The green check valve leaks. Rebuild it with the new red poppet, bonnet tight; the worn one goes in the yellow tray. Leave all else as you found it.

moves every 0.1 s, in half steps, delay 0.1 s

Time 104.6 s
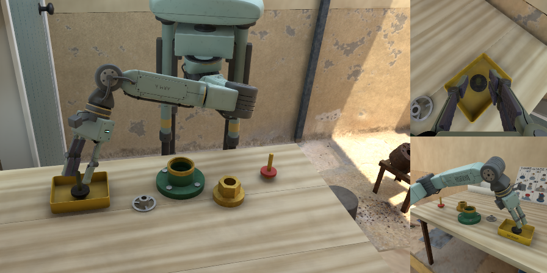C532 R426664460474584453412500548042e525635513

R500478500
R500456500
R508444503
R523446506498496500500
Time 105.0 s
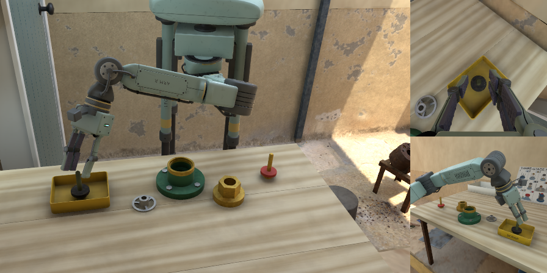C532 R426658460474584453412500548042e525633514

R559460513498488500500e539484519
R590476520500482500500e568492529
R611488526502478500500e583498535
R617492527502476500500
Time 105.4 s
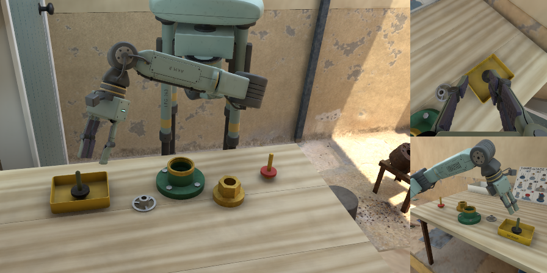C532 R439651463478584450408500540042e532630518

R617496527500476498500
R619498528500474498500
R619498528502472498500
R619500528502472500500
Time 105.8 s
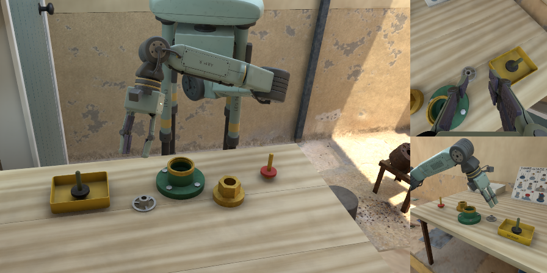C532 R463650469487584447403500524042e549629527

R619500528502472498500
R619500530500472498500e566512561
R619502530502470498500
R617502527502472500500
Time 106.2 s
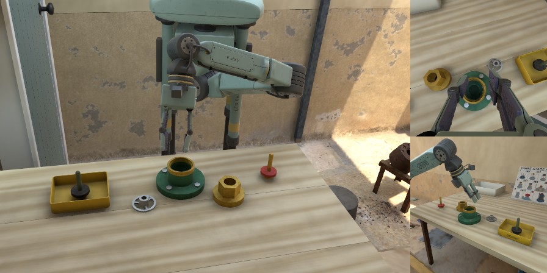C532 R487649475498584446400500505042e564631540

R619502528502472500500
R617502529500472498500
R619502530500472498500
R617502527500472500500e540494593
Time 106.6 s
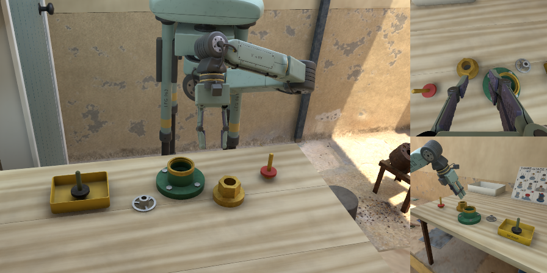C532 R511650481508584447401500485042e576634555

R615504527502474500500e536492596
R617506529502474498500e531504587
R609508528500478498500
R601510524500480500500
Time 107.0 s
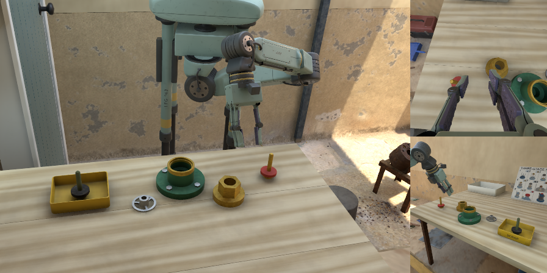C532 R535650487517585450406500467042e583635573

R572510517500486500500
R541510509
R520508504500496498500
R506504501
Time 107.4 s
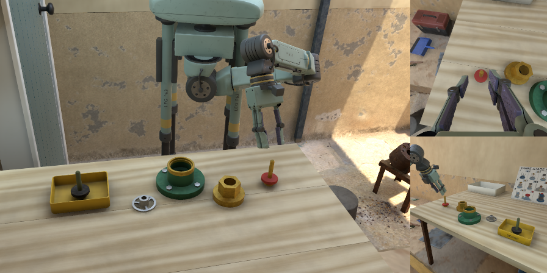C532 R548653490521585451408500460042e587639583

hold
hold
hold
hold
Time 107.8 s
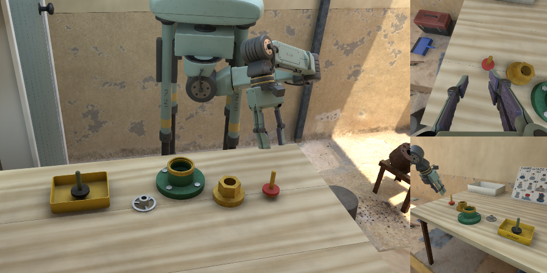C532 R548653490522584451409500459042e587639584

hold
R498500475500502500488
R499500451
R498504431500504500500
R499510427498506500500
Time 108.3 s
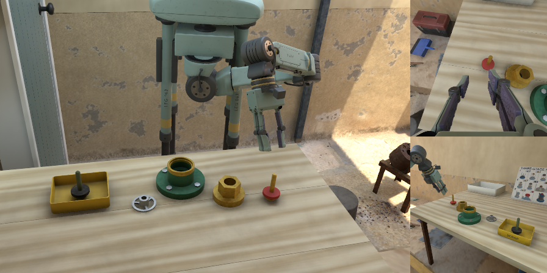C532 R548653486522585451408500460037e586639580

R499524447498506500500
R497538469498506500500
R500546490
R498546498
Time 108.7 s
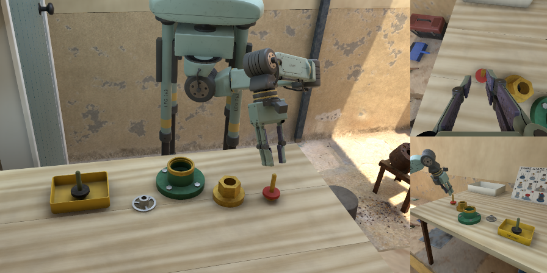C532 R548657475520584450407500463030e585640573

R502534500
R500518500
R500508500
hold
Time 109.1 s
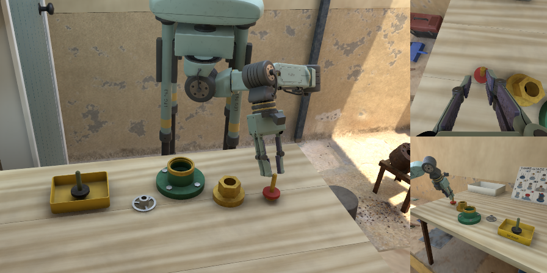C532 R548664474520584449407500464030e586644574

hold
hold
R500478500
R500454500
R500436498
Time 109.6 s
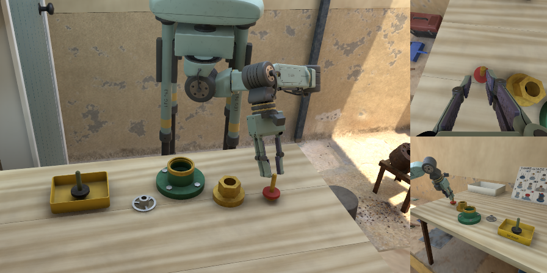C532 R548664474520584450407500464030e586644574

R500440490
R501476472
R498518457e492510466
R498550465
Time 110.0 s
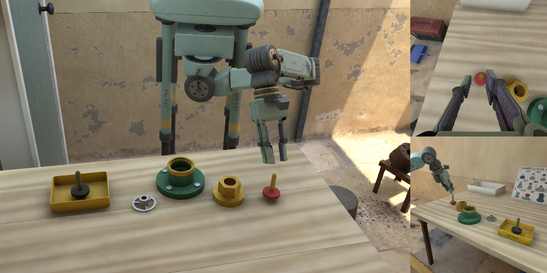C532 R548653472520584450407500464030e584638571

R501556486
R502544500
R500530502
hold
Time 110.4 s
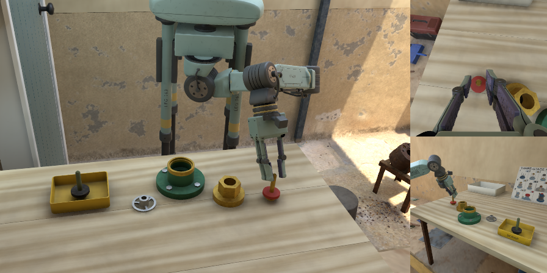C532 R548663467520584450407500464030e584643568

hold
R500500500
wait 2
R500500500500500500470
hold
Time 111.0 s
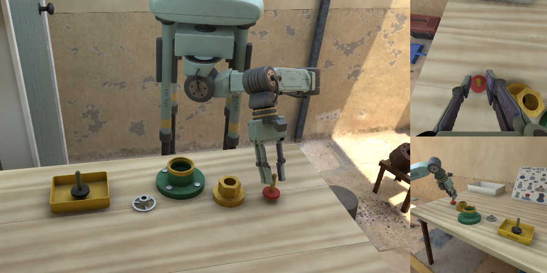C532 R548665467520584449407500464030e584644568

hold
hold
hold
hold
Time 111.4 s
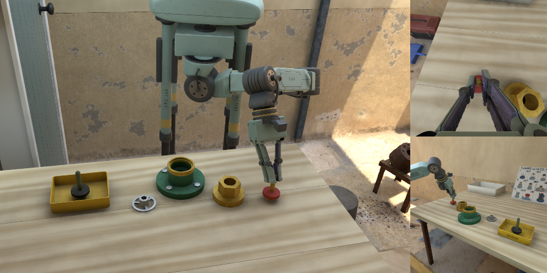C532 R548665467520584449407500464012e584644568

hold
hold
R500488500
R500470500
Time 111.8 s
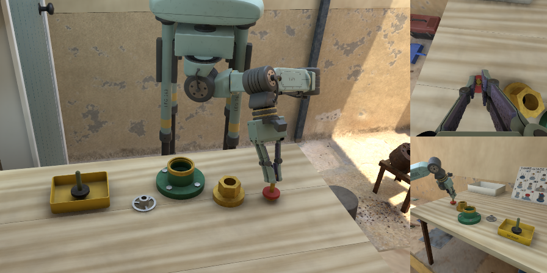C532 R548665467520584449407500464011e584644568

R494446501500504500500
R483428505500508500500
R462424507498514500500
R437432511498518500500
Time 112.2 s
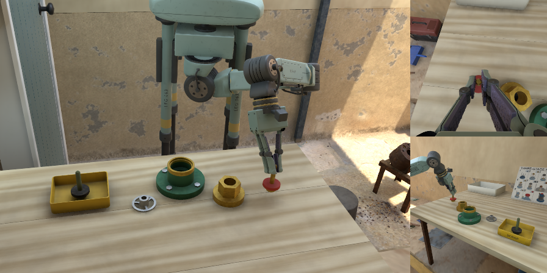C532 R547656468518584449406500466011e583639567

R416450515500520500500
R401466517500522500500
R399480518500524500500
R397490518500524500500e480492464
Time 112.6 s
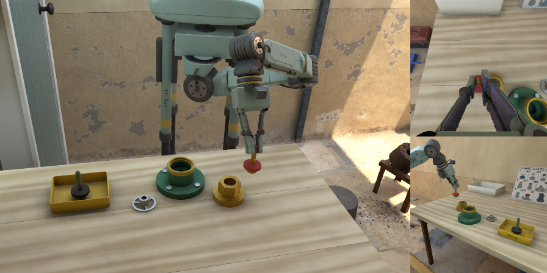C532 R531645471511584447402500479011e579633563

R395496520500524500500
R393500519500522500500
R397502518500522500500
R399504518500522500500
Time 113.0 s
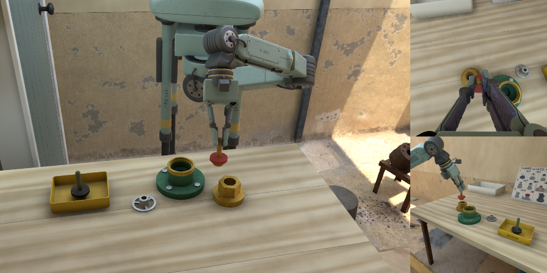C532 R509643474503584445400501496011e574630555

R408508516500518502500
R424512515500514502500
R453512510500508500500
R479508504500504500500
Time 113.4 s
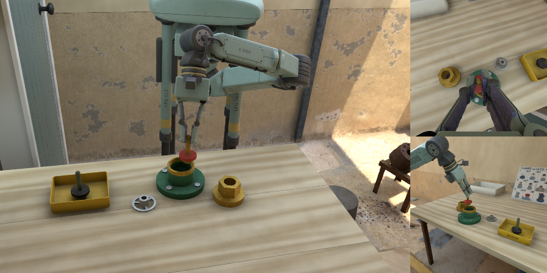C532 R491645478496584445400500508011e568627548

hold
hold
R500500500
hold
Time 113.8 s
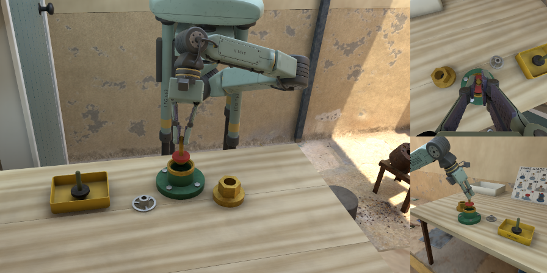C532 R488646478495584446401500510011e568627547

hold
R502516500
R502534502
R500544502
R500542500e509528494
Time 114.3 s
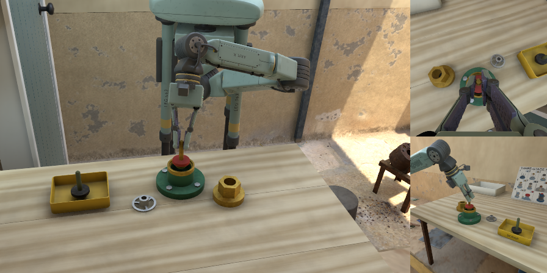C532 R488651478495584446401500510011e568629547

R500534500e507522495
R500526500
R500518500
R500516502
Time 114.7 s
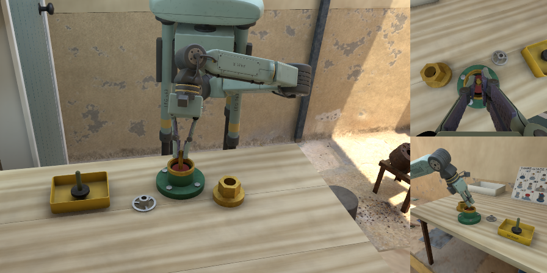C532 R488658478495584446401500510011e570633546

hold
R500502500
hold
hold
R500500500500502500531
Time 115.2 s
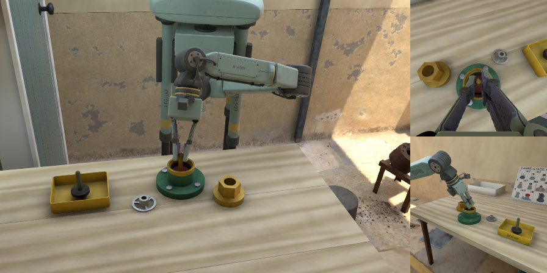C532 R488659478495584446401500510011e570634546

hold
hold
hold
hold
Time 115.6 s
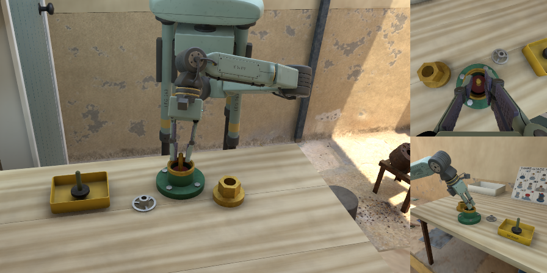C532 R488659478494584446401500511029e570634546

hold
hold
hold
R500490500
R500470500
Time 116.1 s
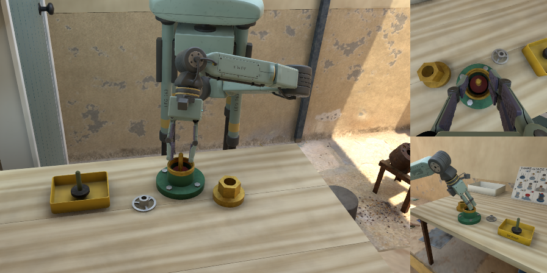C532 R488659478494584446401500511042e570634546

R500454500502498500500
R500446500
R488450486508492501500
R468460464518482503500
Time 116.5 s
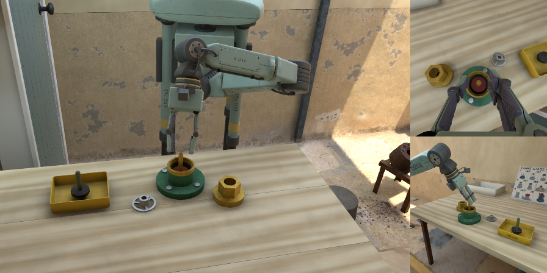C532 R488651478494584446401500510042e569630546

R445476443528472505500
R435488431533466506500
R434508429535462506500
R437530432537460507500
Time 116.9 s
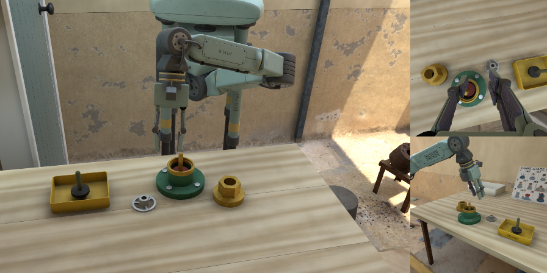C532 R478645468500592462400496493042e552621534

R447556444537460507500
R460578460535462508500
R478584478529468507500
R490574490522474504500e479548470
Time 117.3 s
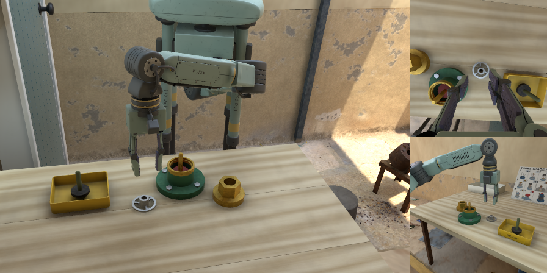C532 R468655456502599488407497464043e531623521

R496550497514484502500
R500528500506492501500
R500510500
hold
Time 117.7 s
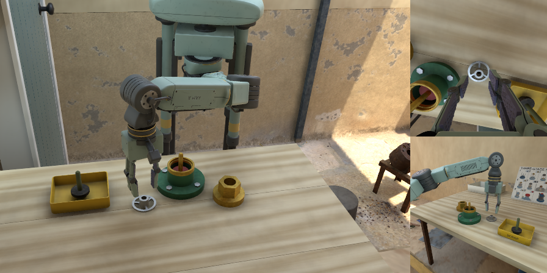C532 R466666455500600500412500452042e528630516

hold
R500516498500500500496
R500532498
R500544498
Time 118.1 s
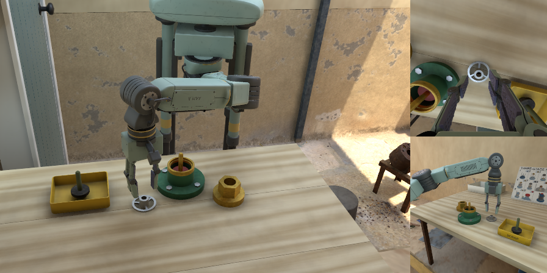C532 R466667455500600500412500452042e528631516

R500542500
R500530500
R500518500
hold
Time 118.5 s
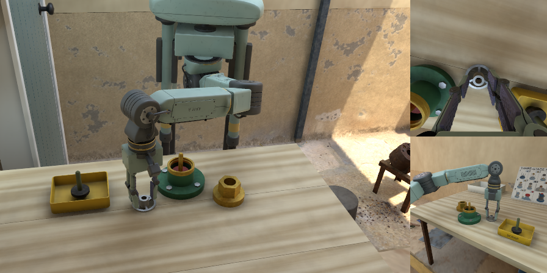C532 R466676455500600500412500452039e530635515

hold
hold
R500500500500500500474
hold
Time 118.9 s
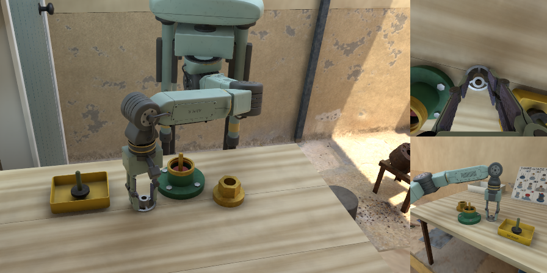C532 R466676455500600500412500452038e530635515

hold
hold
hold
hold
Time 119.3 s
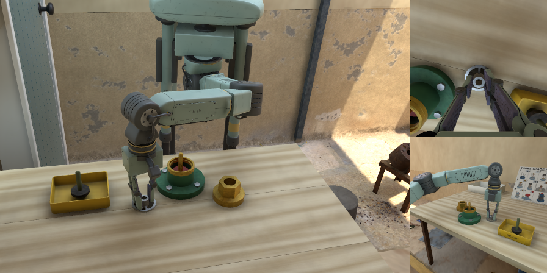C532 R466676455500600500412500452023e530635515

hold
hold
R500488500
R500466500
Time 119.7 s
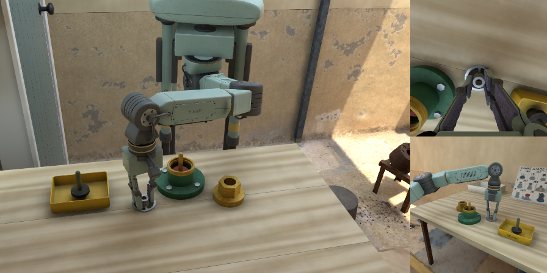C532 R466676455500600500412500452022e530634515

R500444500500498502500
R502432502500494500500
R507418507500488500500
R513404517500482500500
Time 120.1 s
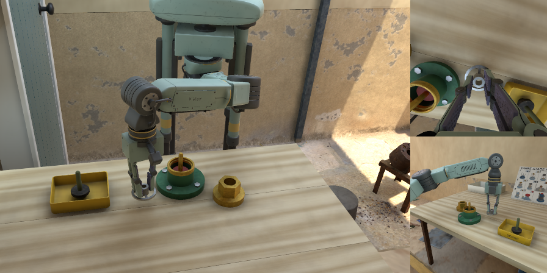C532 R466665455500600500414500450022e528630516

R529408530500480500500
R550422550500476500500
R566452565500476500500
R574478574502476500500
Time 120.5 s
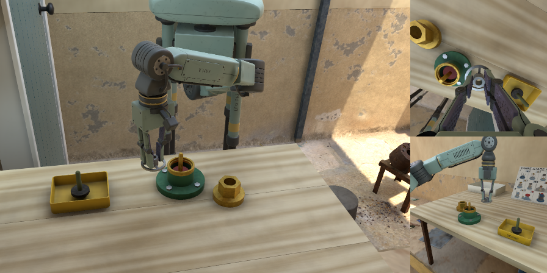C532 R474648463500600499422499437022e531621522

R569502569502480498500
R558514559502484498500
R536516539502490500500
R519514520502494500500
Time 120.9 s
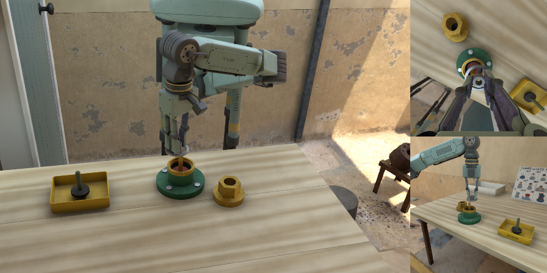C532 R486648476500600499431499427022e547618533

hold
hold
hold
hold
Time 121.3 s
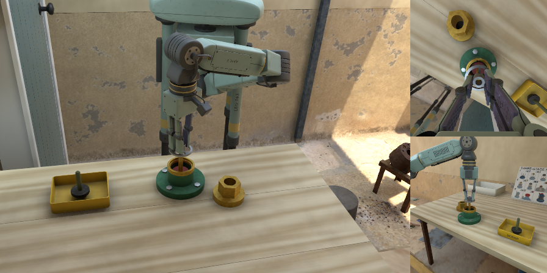C532 R488649477500600500432500426022e550619535

R500508500
R502518500
R502524500
R500526498
R500530500e509520494
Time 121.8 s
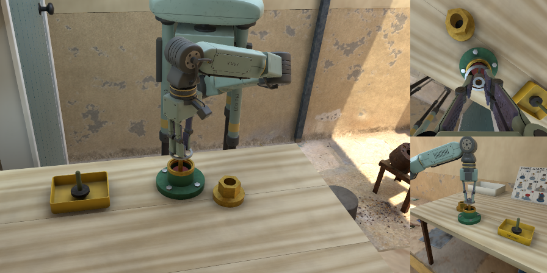C532 R488652477500600500432500426022e551620535

R500534500
R500530500
R500524500
R500518500
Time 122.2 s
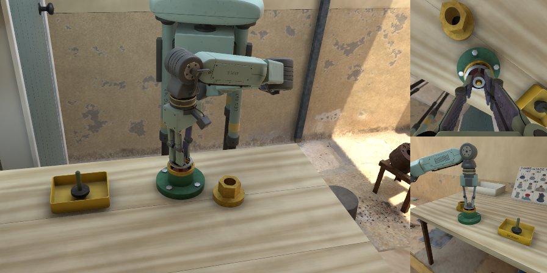C532 R488659477500600500432500426022e553624534

R500514500
R500508500
hold
R500502500
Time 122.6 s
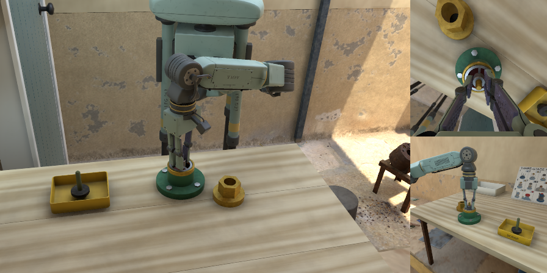C532 R488661477500600500432500426022e554625534

hold
R500502500500500500540
R500502500500500500540
R500502500500500500540
R500500500500500502540
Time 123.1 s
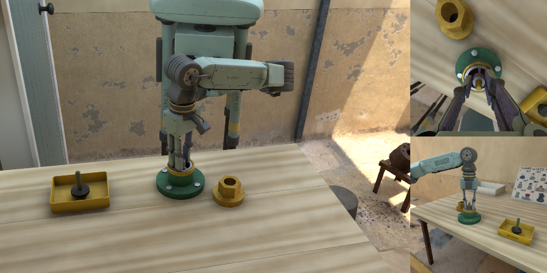C532 R488662477500600500432500426030e554625533

R500500500500500502537
hold
hold
hold
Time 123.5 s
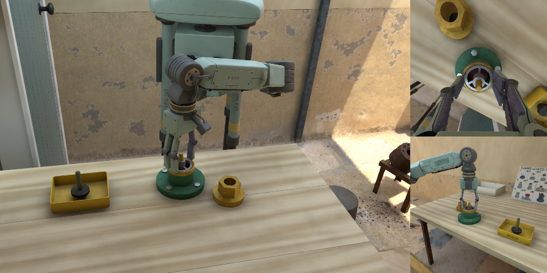C532 R488662477499600500432499426064e554626534

hold
hold
R500496500
R500478500
R500458500
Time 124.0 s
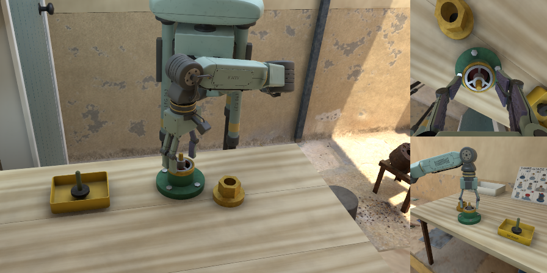C532 R488661477499600500432499426070e554626534

R504444499500496500500
R513444494500490500500
R546456484500478498500
R578472473500464498500
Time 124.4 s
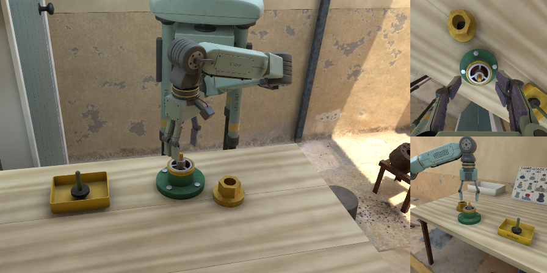C532 R490650476499600500436499423070e552621535

R598488465500452500500
R602504464500448500500
R598528465500446500500
R585548471500450500500
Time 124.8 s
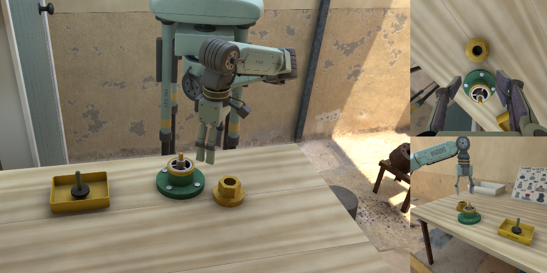C532 R510649470500600500465500406070e556619540

R557560480500458500500
R528558489500470500500e522528504
R509540497500484498500
R504520501
